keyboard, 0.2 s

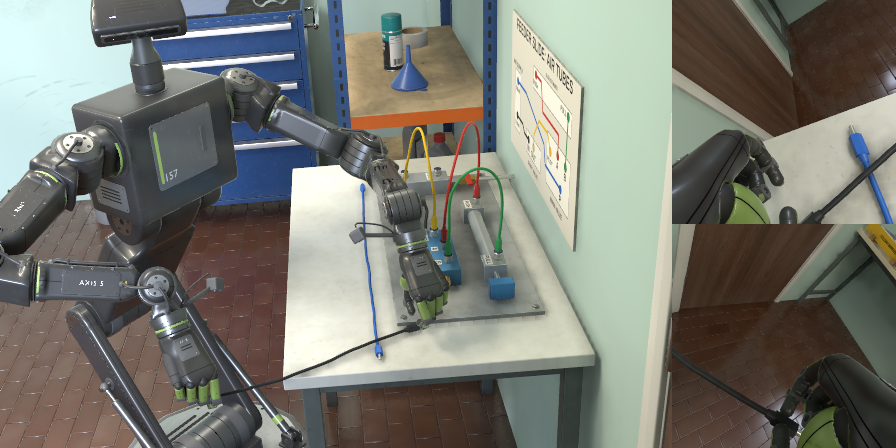R -306 953 1214, -5 100 7, 56 8 -83, 2, tips 19 34 107, 19 57 108, 7 45 63, -10 43 56, -22 42 51. L 82 944 1412, -5 100 9, -35 -10 93, 11, tips 18 -28 107, 17 -66 108, 7 -44 74, -10 -41 66, -22 -39 60. Base. Camera 1802, -4 46 89, 100 8 0

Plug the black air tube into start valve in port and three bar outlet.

R> s1 x2 L> d1 f2 s2 x1
